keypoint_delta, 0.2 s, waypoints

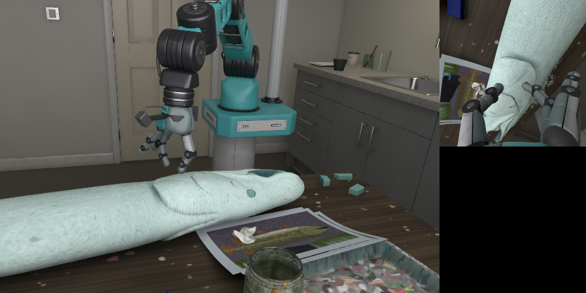R -82 284 647, -6 100 -3, -77 -3 63, 29, tips 0 -22 121, 19 82 112, 0 21 123, -19 82 112. Camera 455, 2 35 94, 100 -5 0

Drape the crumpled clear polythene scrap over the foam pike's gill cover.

R525495494512501508491499491t500499500i500502497m500500501r500502497
